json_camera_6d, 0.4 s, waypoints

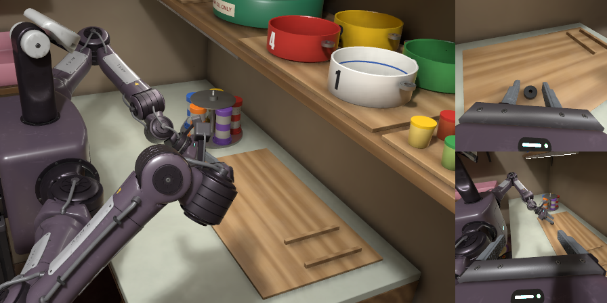R -77 33 939, -24 -15 96, 97 -7 23, 110. L -22 58 1458, 79 56 26, -6 49 -87, 46. Base. Camera 827, 5 -87 -50
{"right": {"position": [-0.077, 0.033, 0.939], "rotation": [-0.037, -0.986, -0.164, 0.971, -0.074, 0.226], "gripper": 0.110}, "left": {"position": [-0.022, 0.058, 1.458], "rotation": [0.614, -0.665, -0.425, -0.065, 0.494, -0.867], "gripper": 0.046}, "base": [0.000, 0.000, 0.000]}

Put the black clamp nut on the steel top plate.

{"right": {"position": [-0.077, 0.033, 0.939], "rotation": [-0.041, -0.986, -0.160, 0.969, -0.078, 0.234], "gripper": 0.110}, "left": {"position": [-0.023, 0.063, 1.461], "rotation": [0.614, -0.665, -0.425, -0.065, 0.494, -0.867], "gripper": 0.046}, "base": [0.000, -0.001, 0.000]}
